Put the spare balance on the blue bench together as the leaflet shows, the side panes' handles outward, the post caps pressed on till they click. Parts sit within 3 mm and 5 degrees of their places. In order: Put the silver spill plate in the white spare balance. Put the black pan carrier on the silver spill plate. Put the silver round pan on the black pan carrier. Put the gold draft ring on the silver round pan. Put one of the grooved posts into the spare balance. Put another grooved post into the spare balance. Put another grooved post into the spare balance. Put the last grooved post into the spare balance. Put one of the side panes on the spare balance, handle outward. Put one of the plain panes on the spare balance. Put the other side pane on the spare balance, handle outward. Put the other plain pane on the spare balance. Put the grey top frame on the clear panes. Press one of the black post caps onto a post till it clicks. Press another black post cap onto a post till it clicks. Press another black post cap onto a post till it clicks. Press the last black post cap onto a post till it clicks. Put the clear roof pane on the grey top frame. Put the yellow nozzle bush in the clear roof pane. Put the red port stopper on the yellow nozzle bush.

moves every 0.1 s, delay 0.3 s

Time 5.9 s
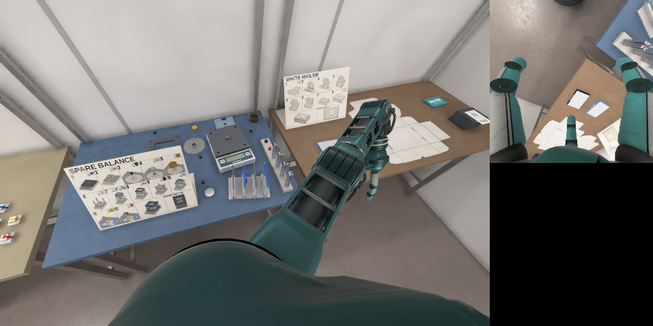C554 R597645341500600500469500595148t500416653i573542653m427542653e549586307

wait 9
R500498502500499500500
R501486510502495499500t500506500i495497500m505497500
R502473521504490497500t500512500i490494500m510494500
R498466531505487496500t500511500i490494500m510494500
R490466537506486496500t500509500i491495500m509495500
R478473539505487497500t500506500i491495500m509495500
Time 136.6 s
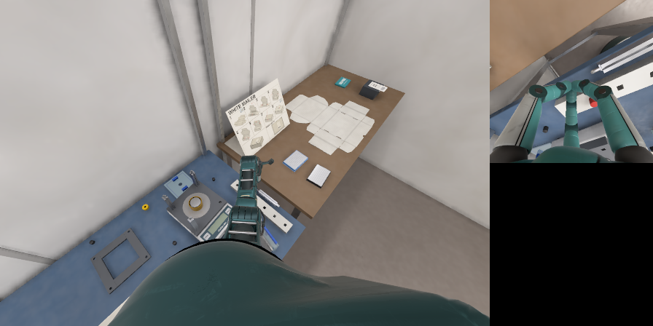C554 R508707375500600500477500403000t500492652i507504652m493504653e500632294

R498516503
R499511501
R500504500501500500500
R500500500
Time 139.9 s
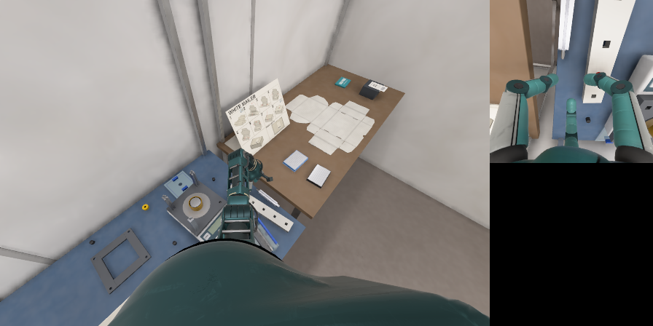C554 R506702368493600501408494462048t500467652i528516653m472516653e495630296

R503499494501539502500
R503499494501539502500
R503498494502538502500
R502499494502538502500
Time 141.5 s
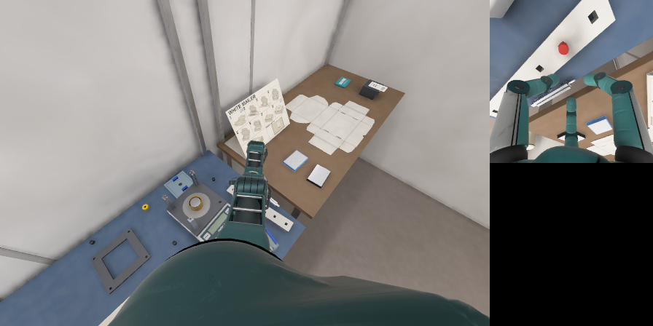C554 R510702361509599514533484593047t500468652i528516653m473516653e504617309

R504502502500538500500
R505502502500539500500
R505503501501539500500
R505503502502538500500
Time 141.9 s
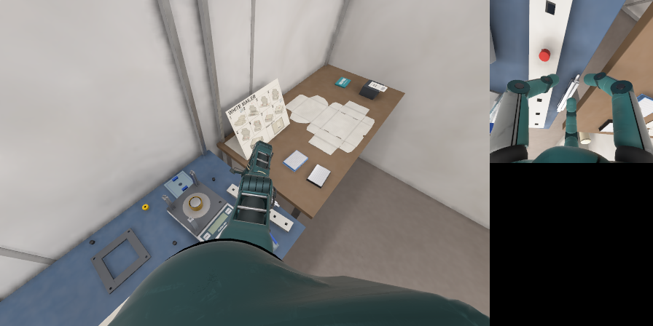C554 R512702362514599505578486560047t500468652i528516653m473516653e508616310

R505504501502538501500
R506504502502539501500
R506506503502539500500
R506507504502537500500
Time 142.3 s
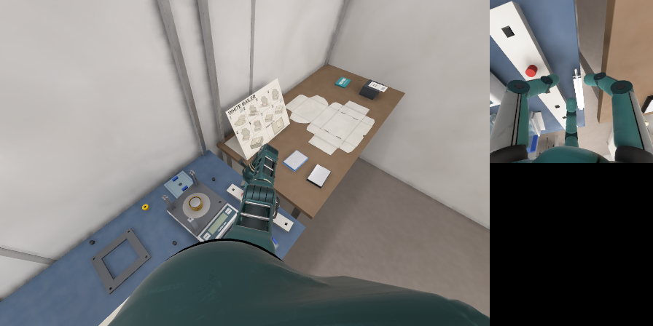C554 R514704362515599498599485508047t500468652i528516653m473516653e509622304

R505507503502532501500
R504506502502525501500
R502503501502514500500
R501501501501505499500
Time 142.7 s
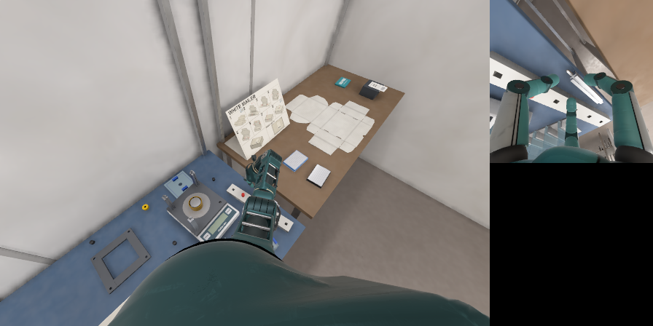C554 R516706363511599492587486453047t500468652i528516653m473516653e510627298

hold
hold
hold
R500508499
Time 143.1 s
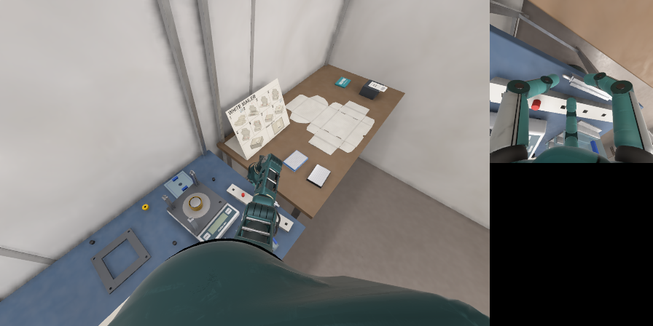C554 R517707364509599492574488433047t500468652i528516653m473516653e510630295

R501516498
R501518498
R501514499
R501508500
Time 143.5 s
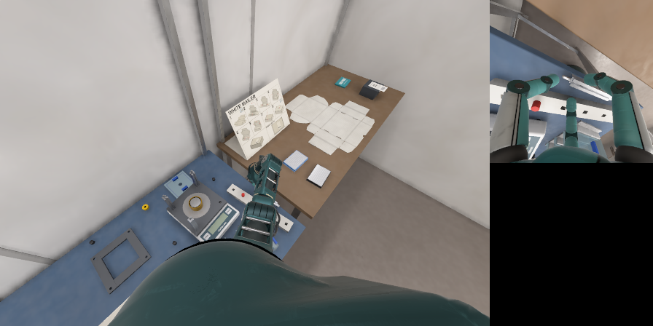C554 R518708364509599492574488433047t500468652i528516653m473516653e510629296

hold
hold
R500502499i497498501m503498501
hold
